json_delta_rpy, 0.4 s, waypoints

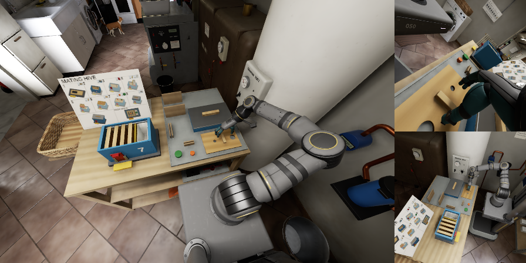R 386 -109 73, 0 0 -100, 0 100 0, 70, tips 13 -3 105, 17 80 106, 3 79 105. Base. Camera 10 141 695, 56 -14 -82, -24 -97 0

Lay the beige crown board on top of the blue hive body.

{"arm": {"position": {"x": 0.3, "y": 0.2, "z": -10.9}, "grip": 0.42, "thumb": {"thumb_x": 0.0, "thumb_y": 19.8, "thumb_z": 0.0}, "index": {"index_x": 0.0, "index_y": -18.7, "index_z": -0.3}, "middle": {"middle_x": 0.0, "middle_y": -17.9, "middle_z": 0.1}}}
